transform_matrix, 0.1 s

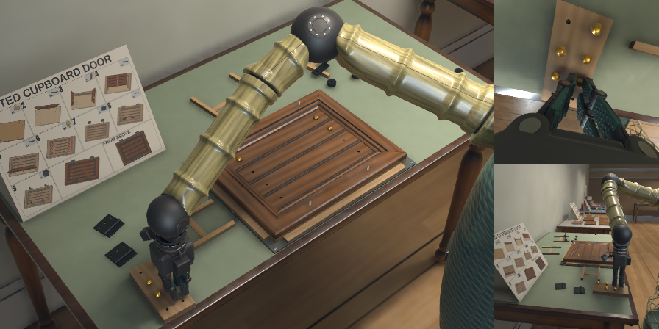R 727 172 38, 0 1 -100, -52 -86 0, 13. Base. Camera 200 982 1361, 29 -65 -70, -91 -41 1
matrix: 0.856 -0.517 -0.004 0.727 -0.517 -0.856 0.008 0.172 -0.008 -0.005 -1.000 0.038; gripper: 0.013
base: 0.000 0.000 0.000

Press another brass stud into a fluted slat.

matrix: 0.856 -0.517 -0.004 0.727 -0.517 -0.856 0.008 0.172 -0.008 -0.005 -1.000 0.047; gripper: 0.007
